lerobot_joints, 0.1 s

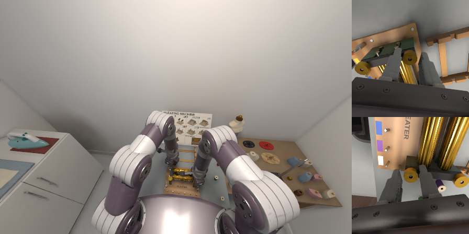R joints -23 17 64 98 31 1 64, 289 -89 108, 0 1 -100, 95 31 1, 34. L joints -20 43 29 99 1 9 -97, 385 68 107, 0 0 -100, 90 -44 0, 34. Torso joints 837. Base. Camera 25 8 917, 72 7 -69, 10 -100 0
{"right_j1.pos": -23.3, "right_j2.pos": 16.8, "right_j3.pos": 64.4, "right_j4.pos": 98.0, "right_j5.pos": 31.0, "right_j6.pos": 0.5, "right_j7.pos": 64.3, "right_grip.pos": 37, "left_j1.pos": -20.3, "left_j2.pos": 42.9, "left_j3.pos": 28.9, "left_j4.pos": 99.5, "left_j5.pos": 1.0, "left_j6.pos": 8.9, "left_j7.pos": -96.6, "left_grip.pos": 37, "t1.pos": 836.6, "forward.pos": 0.0, "left.pos": 0.0, "turn_left.pos": 0.0}

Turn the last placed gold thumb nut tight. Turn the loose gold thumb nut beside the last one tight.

{"right_j1.pos": -23.2, "right_j2.pos": 14.5, "right_j3.pos": 67.8, "right_j4.pos": 95.7, "right_j5.pos": 16.4, "right_j6.pos": 1.4, "right_j7.pos": 48.3, "right_grip.pos": 37, "left_j1.pos": -20.5, "left_j2.pos": 43.1, "left_j3.pos": 28.4, "left_j4.pos": 99.5, "left_j5.pos": -0.7, "left_j6.pos": 9.3, "left_j7.pos": -63.7, "left_grip.pos": 37, "t1.pos": 836.6, "forward.pos": -0.1, "left.pos": 0.0, "turn_left.pos": 0.0}
